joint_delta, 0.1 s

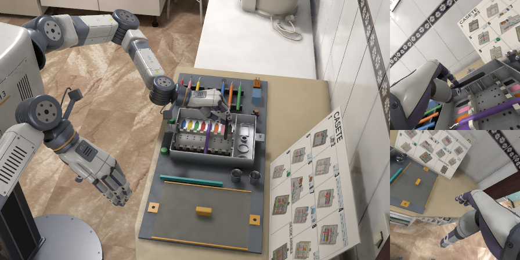R joints 95 48 -68 131 -108 101 -103, 450 -150 268, 0 0 -100, 100 0 0, 96, tips 15 -12 123, 21 106 124, 4 106 125, -13 107 122, -28 104 102. L joints 33 65 -54 117 -15 -59 91, 601 342 79, 62 13 -78, -75 -20 -63, 0, tips 14 -37 124, 16 -57 125, 7 -45 63, -10 -42 57, -22 -42 51. Torso joints 686. Base. Camera 840 -688 1078, -22 67 -71, 94 33 2

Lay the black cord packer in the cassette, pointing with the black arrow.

R500500500501500500501500 L514437484471476475486501t501489496i502511496m500500500r500499499l500500500 B500500500
